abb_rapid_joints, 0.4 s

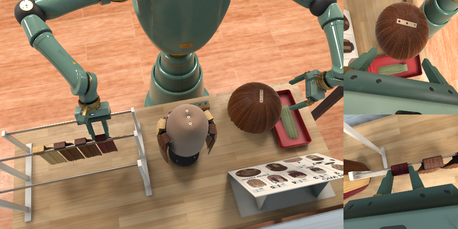R joints 116 73 -123 109 -126 61 26, 518 -402 287, 49 0 -87, 1 -100 0, 37. L joints 73 59 -72 72 144 -109 -67, 479 364 236, -18 -46 -87, -93 38 -1, 110. Torso joints 358. Base. Camera 920 -231 1205, -42 9 -90, 20 98 0
T_ROB_R: MoveAbsJ [115.8,73.5,-122.6,109.1,-125.5,61.2,26.0], vmax, fine, tool0;
T_ROB_R: g_MoveTo 37.0;
T_ROB_L: MoveAbsJ [72.5,58.6,-72.1,72.3,143.6,-108.8,-66.6], vmax, fine, tool0;
T_ROB_L: g_MoveTo 110.0;
Set_torso [357.9];
Set_base [0.0,0.0,0.0];

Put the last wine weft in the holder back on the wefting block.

T_ROB_R: MoveAbsJ [117.9,72.8,-121.9,108.1,-122.7,65.4,22.1], vmax, fine, tool0;
T_ROB_R: g_MoveTo 0.0;
Set_base [0.2,0.2,0.0];
